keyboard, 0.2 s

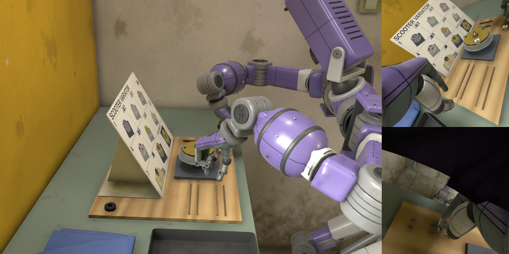R 137 612 1275, -20 98 9, 95 21 -24, 4, tips 15 32 124, 16 59 126, 6 44 69, -10 41 61. L 67 507 873, 0 100 0, 75 0 -66, 11, tips 15 -28 124, 15 -65 125, 7 -43 74, -10 -40 66. Base. Camera 657, 1 40 92, 100 -2 0

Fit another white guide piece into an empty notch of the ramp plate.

R> a6 r15 s6 k1 e5 l1 x4 middle 0 0 -2 ring 0 1 -2
